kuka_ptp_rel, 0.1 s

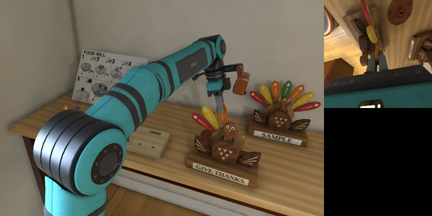R joints 5 9 78 -19 89 81, 748 -132 217, 2 -32 -95, 100 6 1, 7. Camera -8 -260 606, 79 39 -48, 46 -89 4

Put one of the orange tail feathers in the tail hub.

PTP_REL {A1 -0.06, A2 -0.03, A3 0.14, A4 -0.11, A5 -0.13, A6 0.11}
GRIP(30.2)
